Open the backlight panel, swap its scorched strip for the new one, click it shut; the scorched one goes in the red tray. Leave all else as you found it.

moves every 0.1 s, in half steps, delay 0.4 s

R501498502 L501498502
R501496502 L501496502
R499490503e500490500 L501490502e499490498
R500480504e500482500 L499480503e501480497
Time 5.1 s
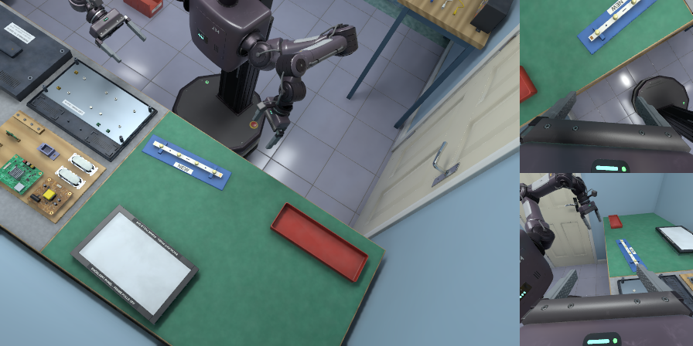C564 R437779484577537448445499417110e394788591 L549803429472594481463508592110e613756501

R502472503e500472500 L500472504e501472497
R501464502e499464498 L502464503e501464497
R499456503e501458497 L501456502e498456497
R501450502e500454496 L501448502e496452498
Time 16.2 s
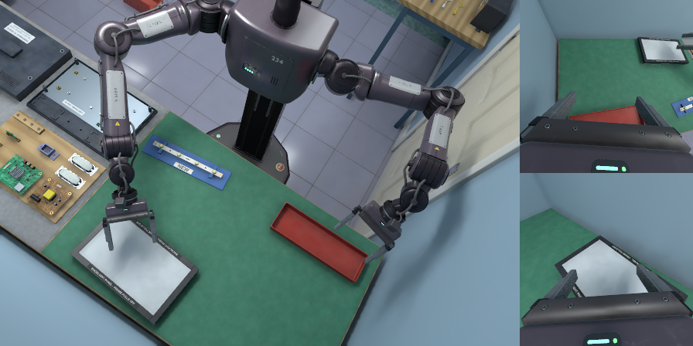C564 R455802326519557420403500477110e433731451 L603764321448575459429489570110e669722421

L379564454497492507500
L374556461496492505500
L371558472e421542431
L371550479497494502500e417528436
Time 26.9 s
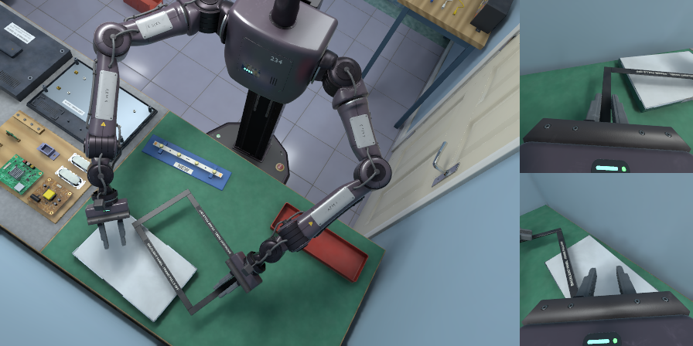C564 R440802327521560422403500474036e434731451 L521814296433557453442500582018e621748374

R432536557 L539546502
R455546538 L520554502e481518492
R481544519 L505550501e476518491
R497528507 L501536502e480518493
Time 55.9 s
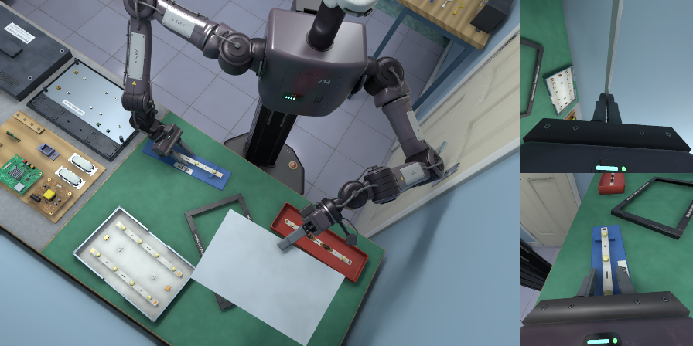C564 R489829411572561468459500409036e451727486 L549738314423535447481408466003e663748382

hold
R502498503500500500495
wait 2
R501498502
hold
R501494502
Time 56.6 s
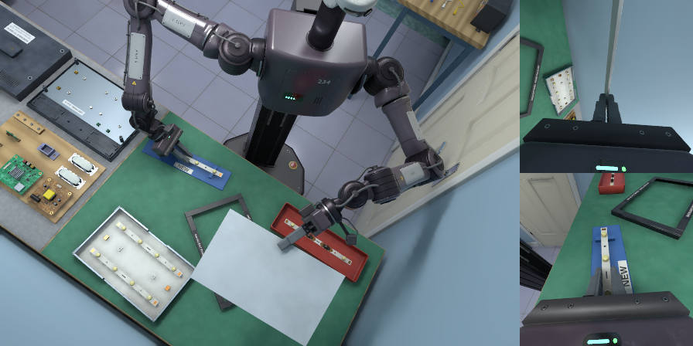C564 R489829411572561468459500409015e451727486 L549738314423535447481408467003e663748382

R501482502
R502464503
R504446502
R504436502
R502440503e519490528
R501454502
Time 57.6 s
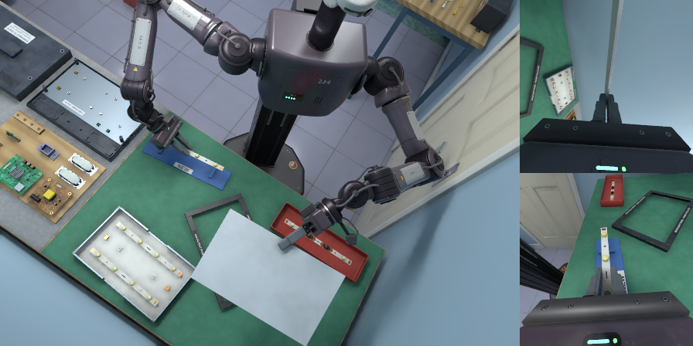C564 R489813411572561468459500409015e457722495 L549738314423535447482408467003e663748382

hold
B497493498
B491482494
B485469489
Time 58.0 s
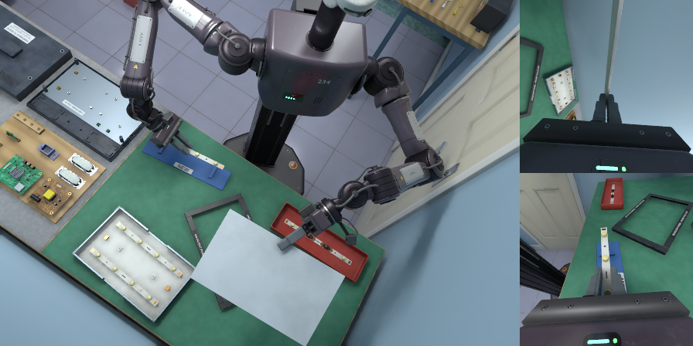C564 R489812411572561468459500409015e457722495 L549738314423535447481408466003e663748382

B480459486
B477452484
B475450482
B476451482
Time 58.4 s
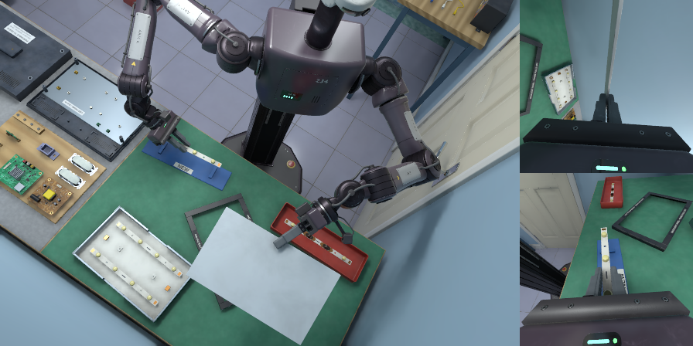C564 R485811414571562467458500409015e454722498 L545739316422535448482408466003e659748383

B478456485
B482464488
B487474491
B493486495
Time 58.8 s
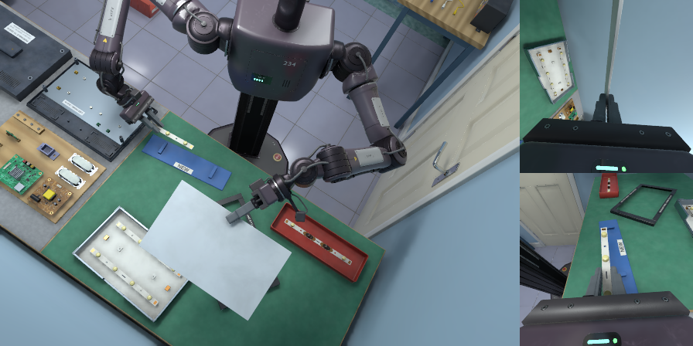C564 R460812432570561463453500412015e437722515 L513738331420535452479408468003e635748390

hold
hold
hold
hold
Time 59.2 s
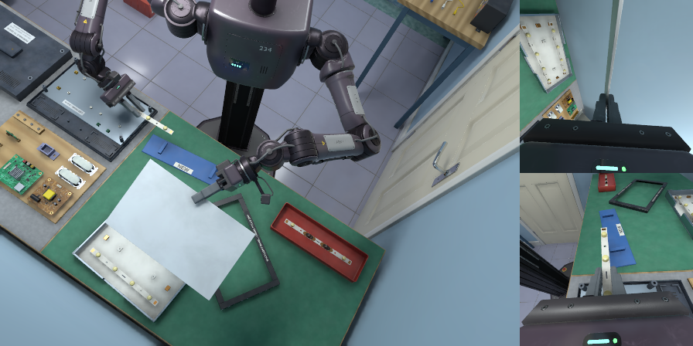C564 R445812444569561461450500413015e422722530 L495738342418535454478408469003e616748397

hold
hold
hold
hold
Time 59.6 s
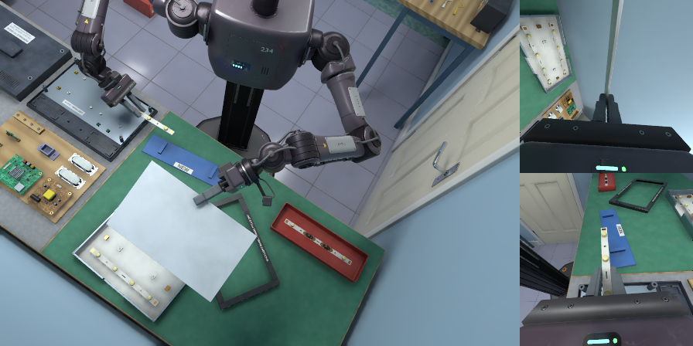C564 R446811443569561461450500413015e422722530 L497739340418535454479408468003e615748397

hold
hold
R504500479
R504500453500502500500
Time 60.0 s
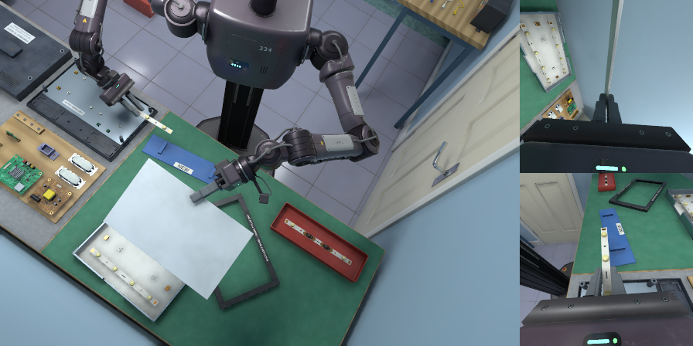C564 R445812444569561461450500413015e422722531 L495738341418535454478408469003e615748397

R509502425
R511502402500502500500
R512502392498504501500e456536426
R512502392498504501500e462538420
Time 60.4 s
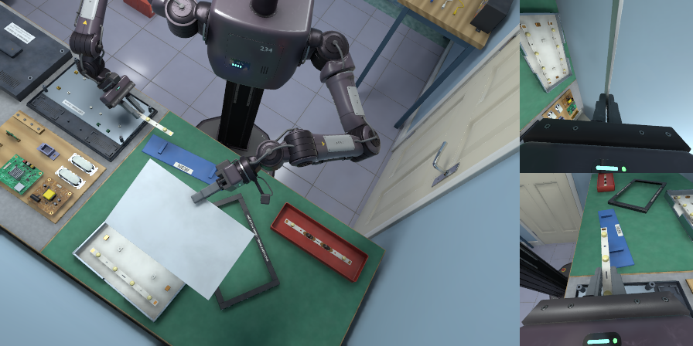C564 R446812438569561461450500413015e419724528 L496738341418535454478408469003e615748397

R512502392500504500500
R512502392 L503496505
R512502392499504503500
R512502392
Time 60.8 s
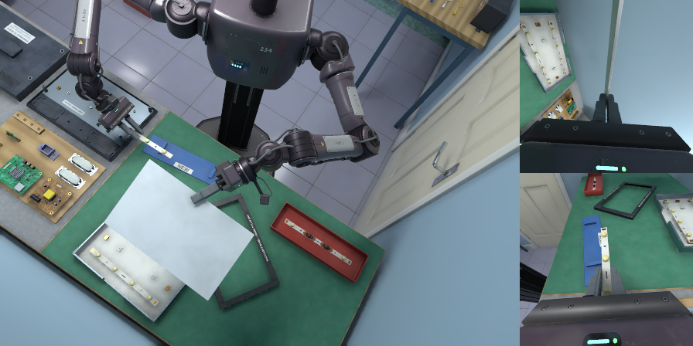C564 R448813415568561459448501414015e409732512 L495738341418535454478408468003e615748397

R511502393498504501500
R512502392
R513502394500504500500
R513502394500504500500
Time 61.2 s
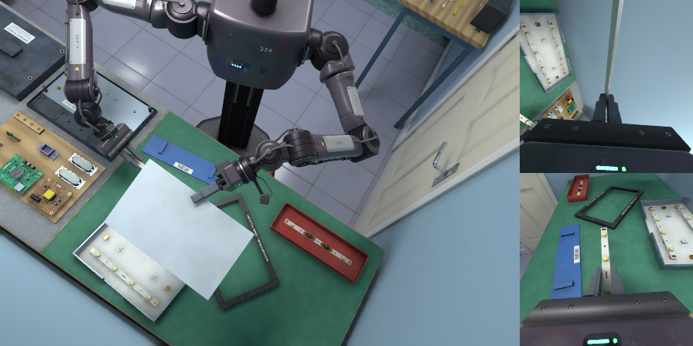C564 R450814391567561458447501415015e404735490 L495738341418535454478408468003e615748397

R511502393498504501500
R511502393499504503500e533510399
R512502392499504503500e541508394
R512500392498504501500
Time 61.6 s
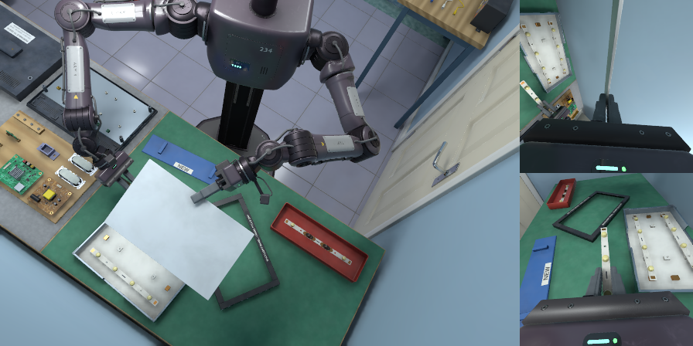C564 R452815367567561457445501417015e406739469 L495738341418535454478408468003e615748397

R511502393500504500500
R510504396500504500500
R509512406498504501500
R509522425499504503500
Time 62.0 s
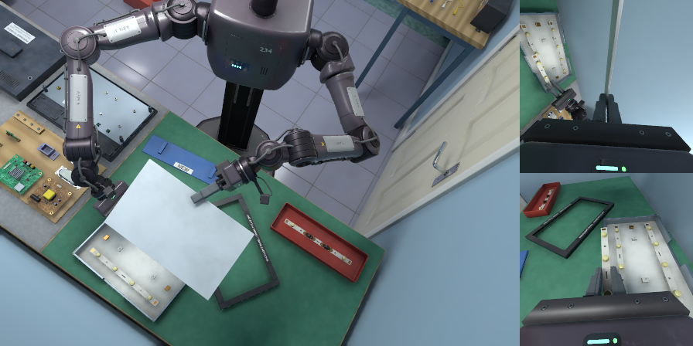C564 R454816345565561455443500418015e411740452 L495738341418535454478408468003e615748397

R505534457
R502542487
R499534503
R500518507
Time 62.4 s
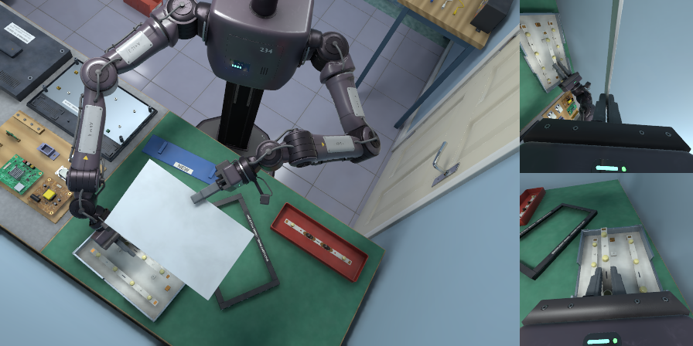C564 R456818323564561454442501419015e426745431 L495738341418535454478408468003e615748397

hold
R504500507
hold
hold
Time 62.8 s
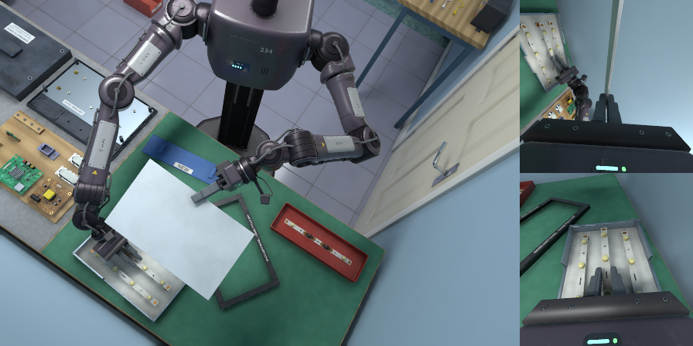C564 R456826318564562453441500419015e437751423 L496738341418535454478408469003e615748397

hold
hold
hold
R502496508
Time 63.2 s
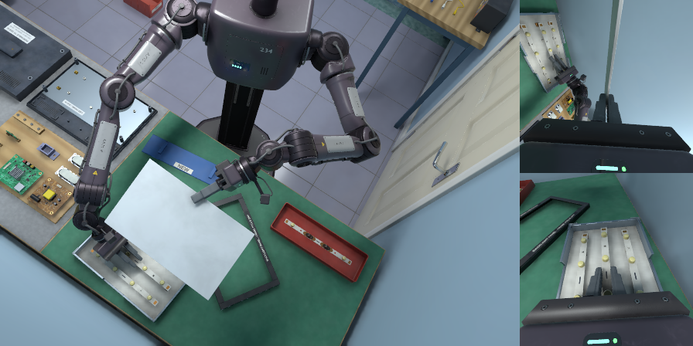C564 R456826318564562454441500419015e438752423 L496738341418535454478408468003e615748397

R501496509
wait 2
R501502506499500498500
R500508504
R500510504
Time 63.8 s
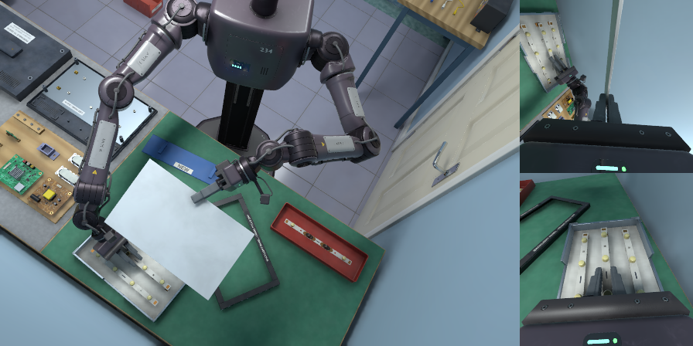C564 R456826319564562454441500419015e437751424 L496738341418535454478408468003e615748397

R503510505
R503510505
R502512508
R502510508
